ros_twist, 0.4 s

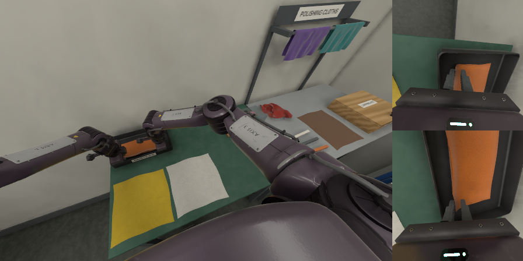R 626 -15 26, 31 -1 -95, 95 -2 31, 14. L 632 198 25, 31 -1 -95, 95 -2 31, 14. Base. Camera 130 -29 684, 60 -25 -76, -38 -92 0

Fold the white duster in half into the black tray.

right_twist: {linear: {x: -0.007, y: -0.001, z: 0.025}, angular: {x: 0.00, y: 0.00, z: 0.00}}
right_gripper: {position: 0.014}
left_twist: {linear: {x: -0.008, y: 0.000, z: 0.027}, angular: {x: 0.00, y: 0.00, z: 0.00}}
left_gripper: {position: 0.014}
cmd_vel: {linear: {x: 0.000, y: 0.000}, angular: {z: 0.000}}
